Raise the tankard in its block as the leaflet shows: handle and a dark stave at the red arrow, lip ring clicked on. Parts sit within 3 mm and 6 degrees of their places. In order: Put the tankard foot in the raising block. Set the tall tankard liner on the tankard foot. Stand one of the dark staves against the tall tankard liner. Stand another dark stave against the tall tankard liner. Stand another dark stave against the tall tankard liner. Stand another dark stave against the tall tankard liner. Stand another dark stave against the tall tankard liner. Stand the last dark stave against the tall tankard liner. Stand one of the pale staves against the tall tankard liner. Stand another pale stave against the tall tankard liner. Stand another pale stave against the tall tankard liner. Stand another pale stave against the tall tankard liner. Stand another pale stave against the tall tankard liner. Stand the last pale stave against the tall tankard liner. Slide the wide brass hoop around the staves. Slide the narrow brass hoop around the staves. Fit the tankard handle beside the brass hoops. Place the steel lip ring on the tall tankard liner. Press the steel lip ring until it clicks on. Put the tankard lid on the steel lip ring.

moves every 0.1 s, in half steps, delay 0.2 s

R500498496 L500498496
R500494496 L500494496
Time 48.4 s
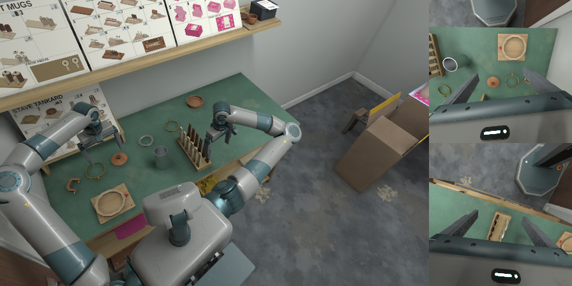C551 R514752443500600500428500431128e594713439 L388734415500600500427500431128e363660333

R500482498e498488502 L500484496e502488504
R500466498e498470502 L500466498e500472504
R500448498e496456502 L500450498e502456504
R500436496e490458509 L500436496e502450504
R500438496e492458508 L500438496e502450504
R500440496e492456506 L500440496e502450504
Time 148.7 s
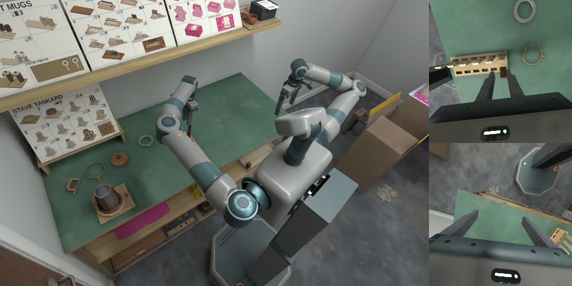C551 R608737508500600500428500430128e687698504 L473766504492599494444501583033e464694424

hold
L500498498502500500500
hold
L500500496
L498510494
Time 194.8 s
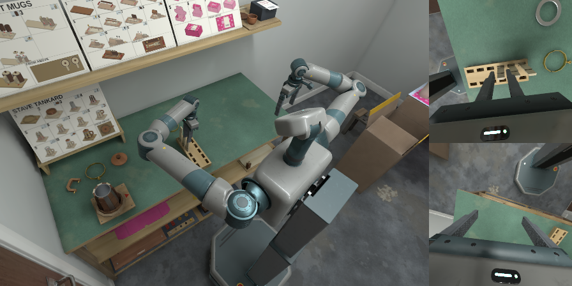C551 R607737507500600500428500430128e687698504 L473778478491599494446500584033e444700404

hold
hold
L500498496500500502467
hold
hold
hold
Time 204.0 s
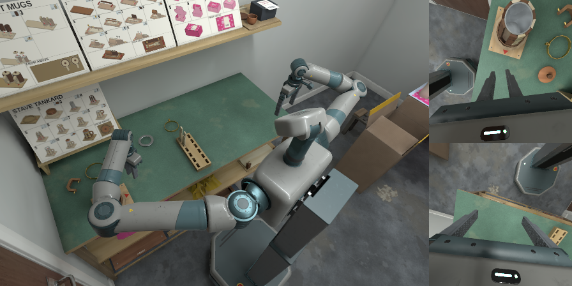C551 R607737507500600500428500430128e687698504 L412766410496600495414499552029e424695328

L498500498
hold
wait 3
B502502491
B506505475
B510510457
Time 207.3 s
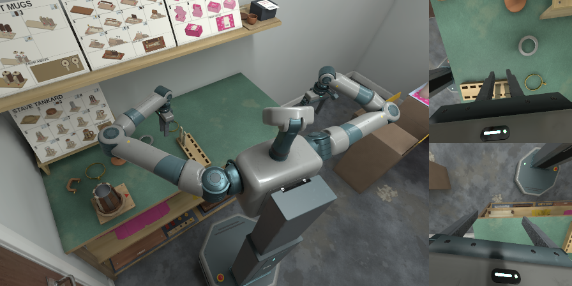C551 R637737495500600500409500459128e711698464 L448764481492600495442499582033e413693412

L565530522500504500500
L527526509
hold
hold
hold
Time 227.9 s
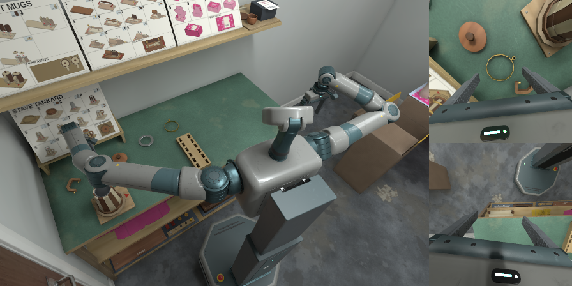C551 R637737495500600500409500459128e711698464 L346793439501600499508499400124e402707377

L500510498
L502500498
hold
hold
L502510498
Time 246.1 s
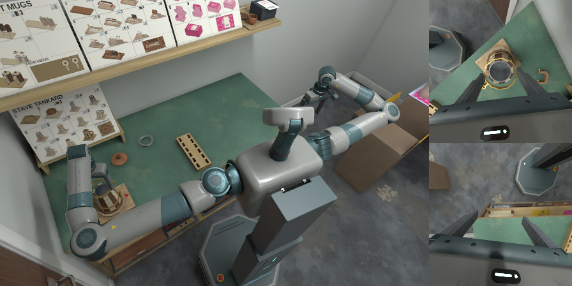C551 R637737494500600500409500459128e711698465 L380764390500600500400500492092e414704312

L502530498
L502528498
L504528498
L504528498
L502528498
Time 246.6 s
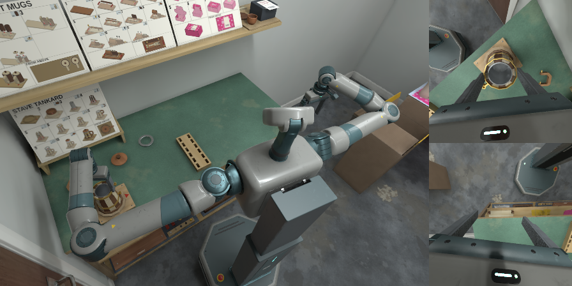C551 R637737494500600500409500459128e711698465 L380771390500600500400500492092e414704312

L502526498
L502522500
L502514498
hold
hold
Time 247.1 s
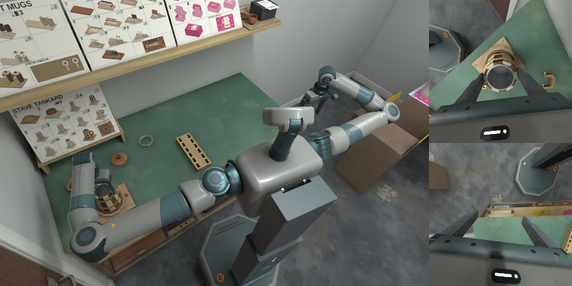C551 R637737494500600500409500459128e711698465 L380777390500600500400500492092e414704312

L500500498500500500516
hold
hold
hold
L502496500
L502484500
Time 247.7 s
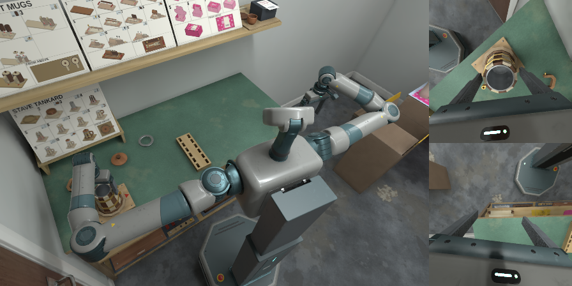C551 R637737494500600500409500459128e711698465 L380777390500600500400500492108e414703312

L502466500
L502440500
L500422500500494500500
L493428510496470500500
L481448521494442500500
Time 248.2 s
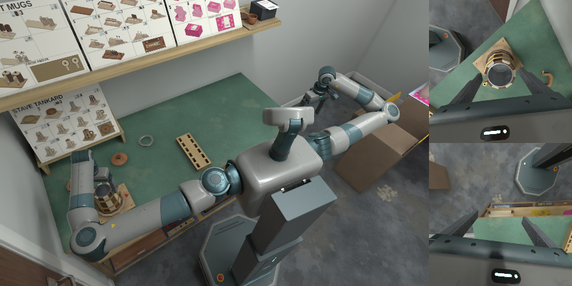C551 R637737494500600500409500459128e711698465 L380769390500600500400500492108e414703312

L472474534490418501500
L464492538488404503500
L464502540488400505500
L464506540488398509500
L464510540489398511500
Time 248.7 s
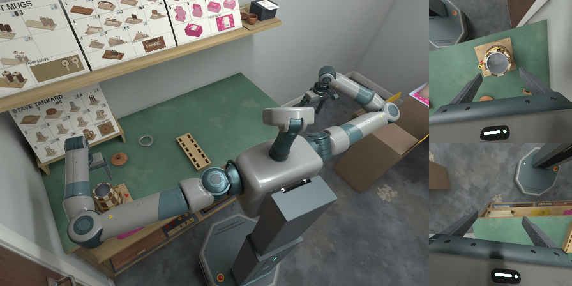C551 R637737495500600500409500459128e711698465 L374763397501600493421496439108e408700323

L464514540489398513500
Re498504502 L464516540489398515500e478488579
L464520540489398517500
L462520540489398519500
L464524540489398519500
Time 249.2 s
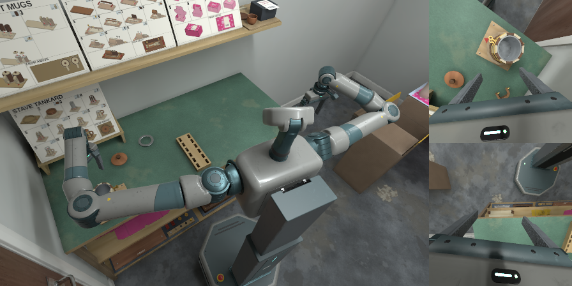C551 R637737494500600500409500459128e711698464 L366766406500599484486485402108e403698340

L464526540489398521500
L464528542489400523500e491498591
L462526542489400527500
L462526542488402529500
L464526540488402529500
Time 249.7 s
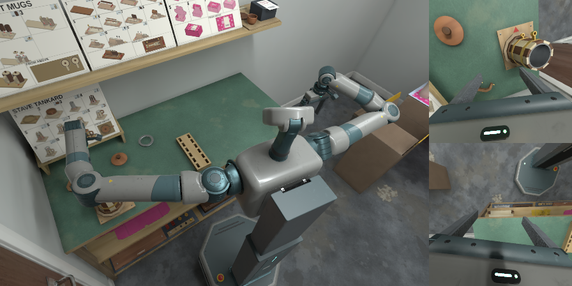C551 R637737494500600500409500459128e711698464 L357772415501597476560480422108e401698358

L464530540490402531500
L466536538490406531500
L468542536492416531500e512524600
L477544525493440522500e513522583
L487542515495464516500
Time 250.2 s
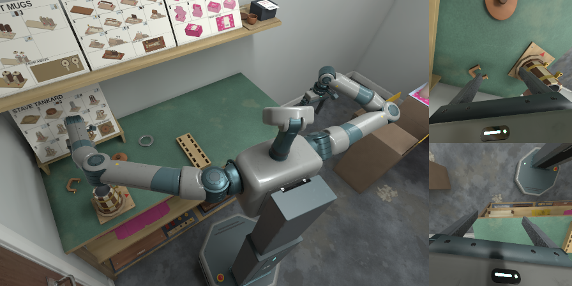C551 R637737494500600500409500459128e711698464 L350780424501595468598493483108e402702380

L496528504
L500514498
hold
L500498500502500500500
L502498500
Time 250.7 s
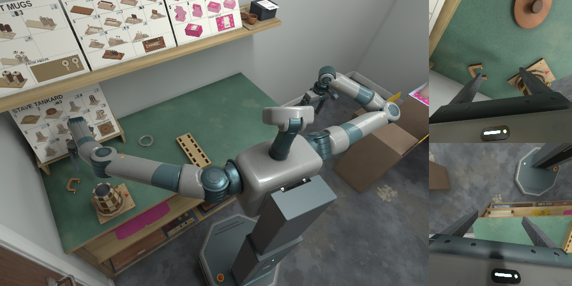C551 R637737494500600500409500459128e711698464 L348786426500594465600500499108e403705386

hold
B500501500
B502509500
B505523500
B507539500
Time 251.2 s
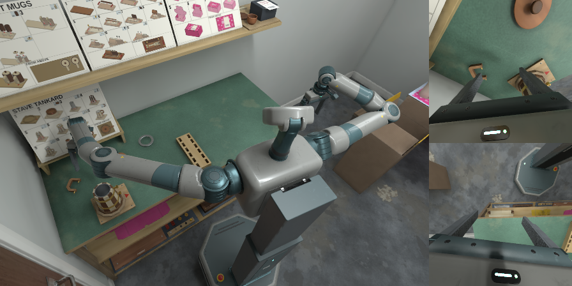C551 R637737494500600500409500459128e710698464 L347785426500594466600500500108e402705386

B509550500
B510554500
B510551500
B508541500
B505525500
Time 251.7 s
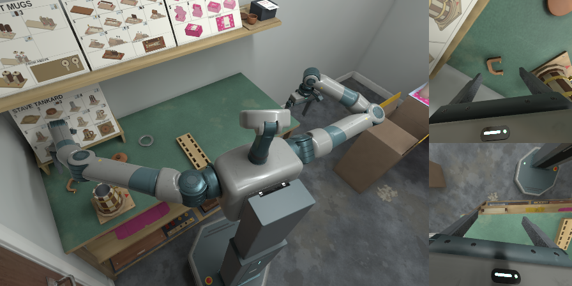C551 R611736488500600500409500459128e687698458 L322787420500594466600499500108e379705380

hold
hold
hold
hold
hold
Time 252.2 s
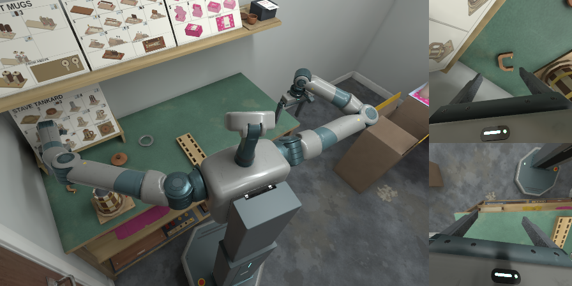C551 R608737487500600500409500459128e681697456 L318785419500594466600500499108e372704378

hold
hold
hold
hold
hold
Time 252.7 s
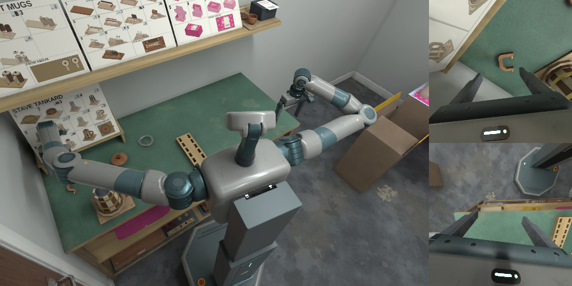C551 R606736487500600500409500459128e681698457 L317786419500594466600500500108e372705379

hold
hold
L502518500500500500460
L502536502500500500460
L504552502500500500460
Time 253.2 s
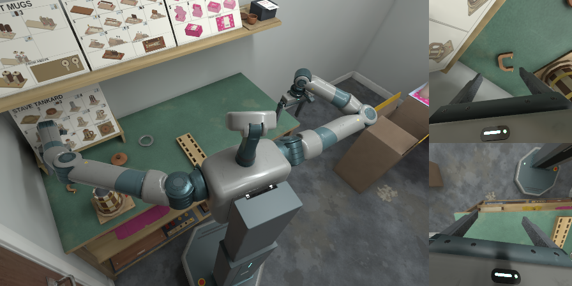C551 R606737487500600500409500459128e681698457 L317786419500594466600500500106e373705379

L502554500500500500460
L502538498500500502464
hold
hold
hold
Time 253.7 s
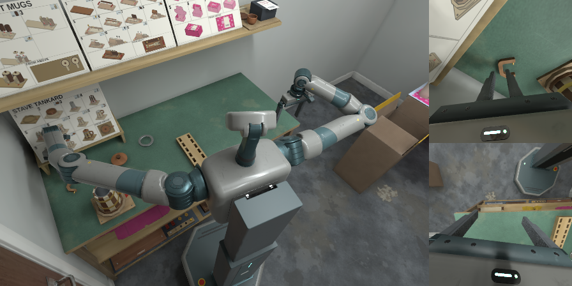C551 R606737487500600500409500459128e681698457 L317796419500594466600500500030e373710381

hold
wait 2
L502510498
L502524494500500498500
L503538490
L503542486
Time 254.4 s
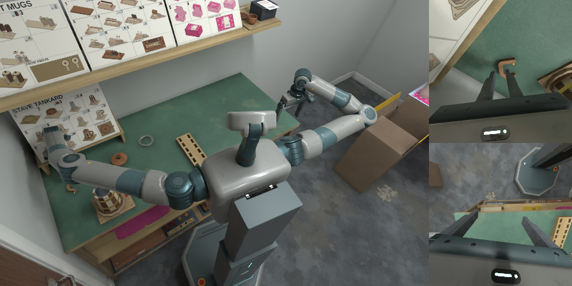C551 R607737487500600500409500459128e681698457 L318797419499594466600500500030e374711382

L503540484
L501534484
L501522488
hold
hold
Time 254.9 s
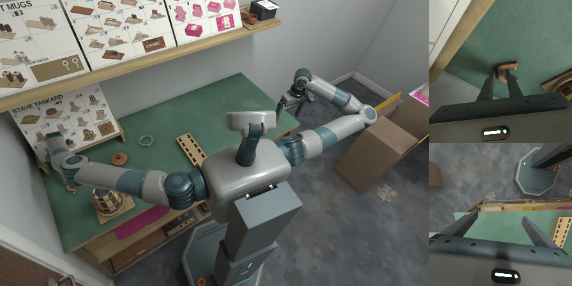C551 R607737487500600500409500459128e681698457 L318805416500594465600499500030e374716382

hold
L502498498500500500470
hold
hold
hold
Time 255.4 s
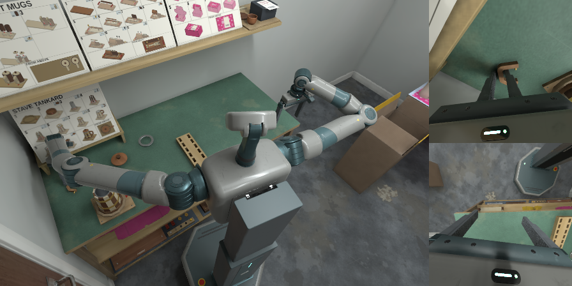C551 R607737487500600500409500459128e681698457 L318806416500594465600499500013e374716382

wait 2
L504480502500502500500
L514462507500506496500
L550446527497524482500e497470512
L591442547492542464500
L626440563489558449500
L646438568491566440500
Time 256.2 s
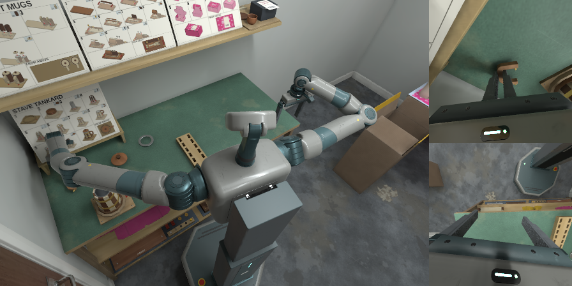C551 R606736487500600500409500459128e681698457 L322801419503594465599494492013e374711381

L656438564494568434500
L661436551496570430500e515488549
L666436537500568426500e512484541
L670434525504568424500e508470540
L671432513508564421500e506458530
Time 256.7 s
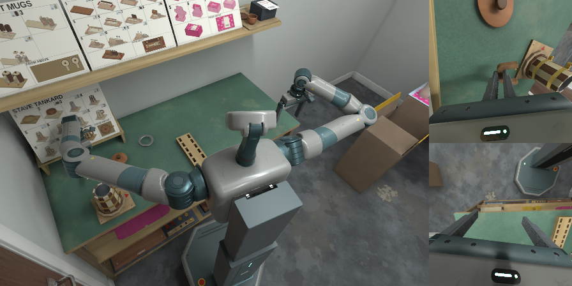C551 R607737487500600500409500459128e681698457 L353788432522586453572453449013e376708390

Re496506506 L670432501510562419500e507450524
L672430493513558417500e503466510
L672432487517554417500e500490504
L671434483519550415500e500508498
L669432483523548415500
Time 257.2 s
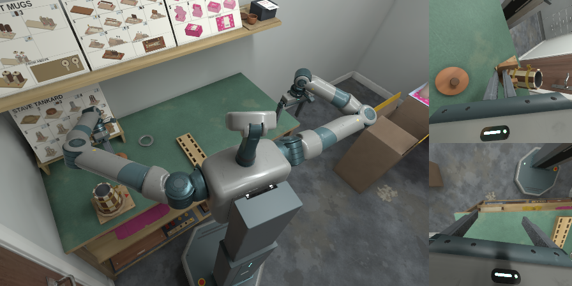C551 R607737487500600500409500459128e681698457 L389774434542570443507434425013e376700392

L669432483525544412500
L667432485527540412500
L661434485527536414500
L649436486528530420500e509538520
Re496510508 L620450489524520435500e507530516
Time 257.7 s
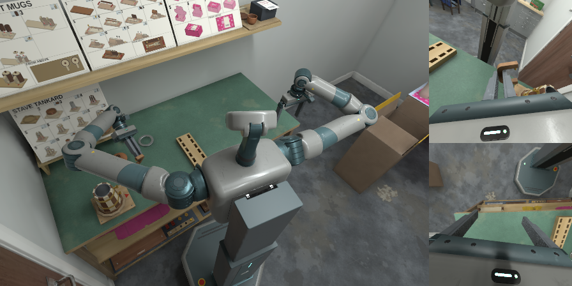C551 R607737487500600500409500459128e681697457 L425760430558549435446465424013e376705392

L586464491517512453500
L546480495510506471500
L520490497
hold
hold
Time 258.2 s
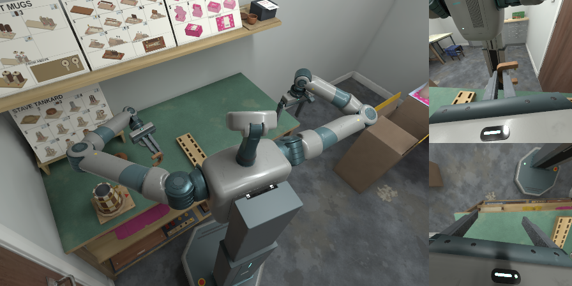C551 R607737487500600500409500459128e681698457 L446751429565535433428500430013e377709394

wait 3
L500500496
hold
hold
B499503499
B497512495
L498498496 B493525489
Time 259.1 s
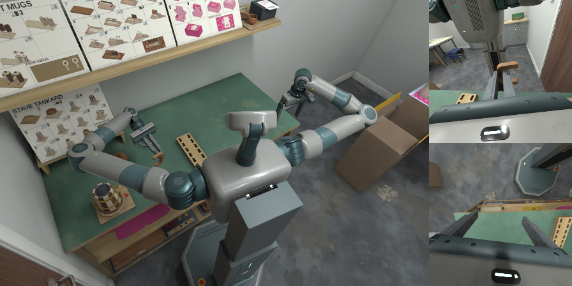C551 R607737487500600500409500459128e681698456 L446751429566534433429501430013e377709394

L494498492500500500500 B490538484
B487549480
B485557476
L498500498 B484562473
B484564472
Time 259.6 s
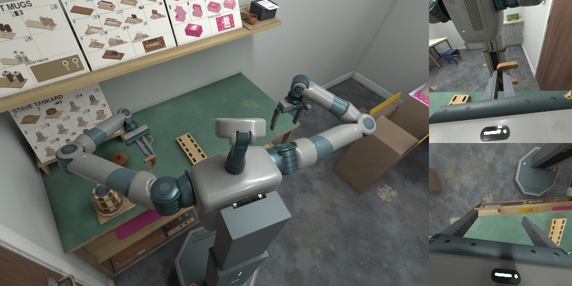C551 R597737470500600500407500464128e669698436 L434751421562534429424500434013e363709390

B484563473
B485559475
B486552478
B489542482
B492530487
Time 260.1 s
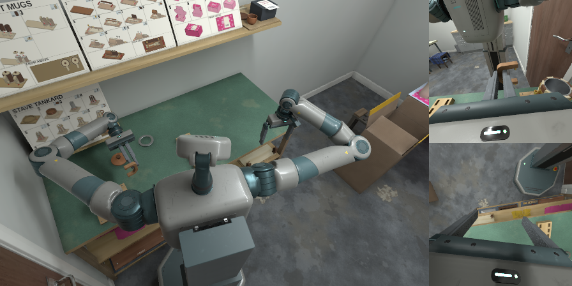C551 R581736445500600500404500473128e650698404 L414751411555534424419500442013e341709388

B496517493
hold
hold
hold
hold
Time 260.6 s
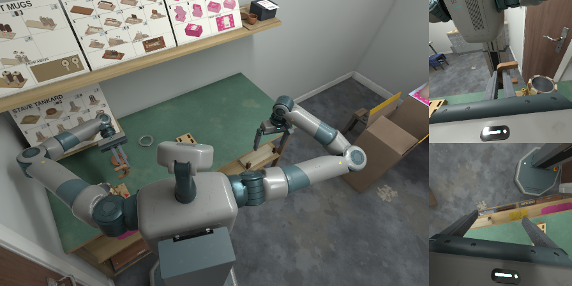C551 R577737439500600500403500476128e644698395 L408751409553534422417500444013e335709387

hold
hold
hold
hold
hold
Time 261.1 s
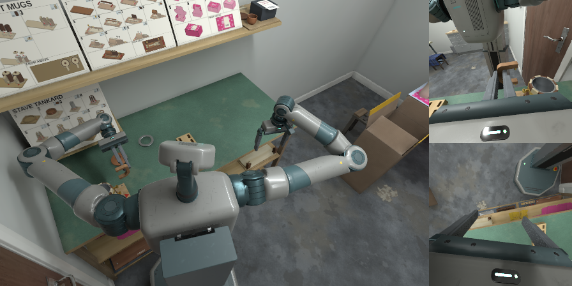C551 R577737438500600500403500476128e644698395 L408751409553534422417500444013e335709387

hold
hold
L500520498
L502546498
L504584500
L502608500
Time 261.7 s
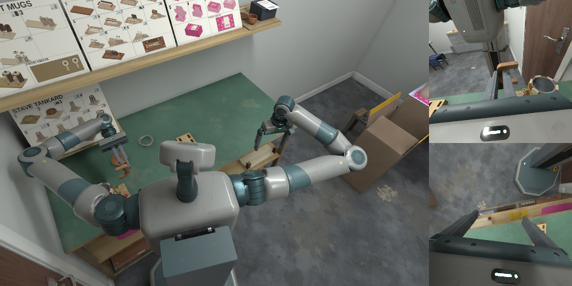C551 R577737438500600500403500476128e644698395 L409753409553534422417500444013e335711388

L502606498
L500584496e515536511
L500548496e508520506
L500520496502498502500e504506506
L500504498
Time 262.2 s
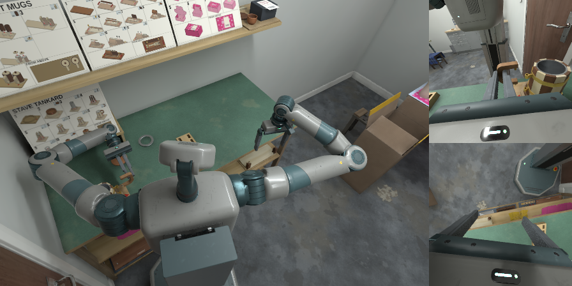C551 R577737439500600500403500476128e644698395 L409773409553533422417500444013e338720390

hold
hold
L485500491
L475500481502500502500
L462502472
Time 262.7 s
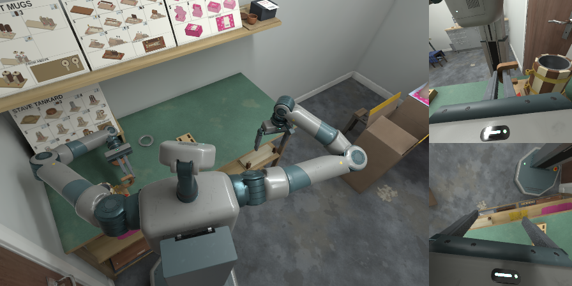C551 R577737438500600500403500476128e644698395 L409774409554534423418500443013e338721389

L462502470504502502500
L469504476
L481506485
L492508492
L498510496
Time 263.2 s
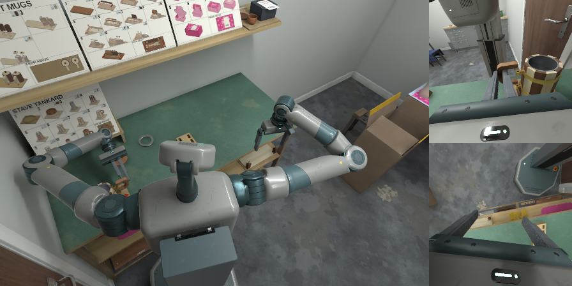C551 R577737438500600500403500476128e644698395 L402775404553536423418500443013e334720383

L500512498
L500514498
L498516498
L498516498
hold
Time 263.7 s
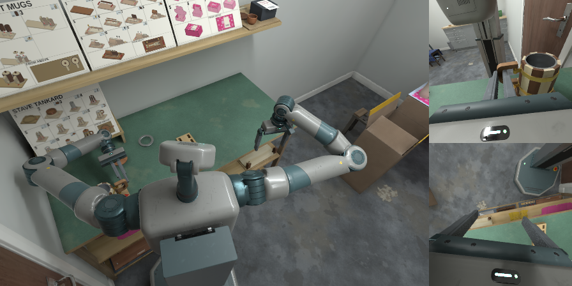C551 R577737438500600500403500476128e644698395 L402778404553536423417500444013e335721384

L500506498
hold
hold
L498502498502500500511
hold
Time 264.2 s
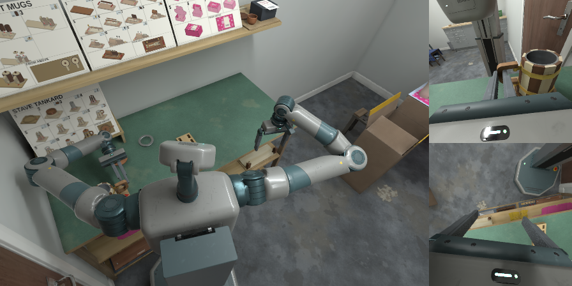C551 R577737438500600500403500476128e644698395 L402779404553536423417500444013e335722384

hold
hold
L498496502
L493490510
L481484525
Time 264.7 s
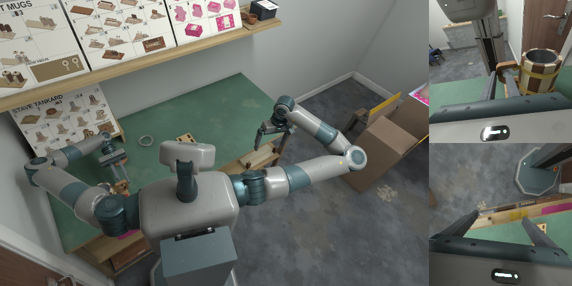C551 R577737438500600500403500476128e644698396 L402780404553536423417500444024e335722384

L468478542
L453482559506500508500e516476535
L438494572515498517500
L420514581528494531500
L403534589538492544500
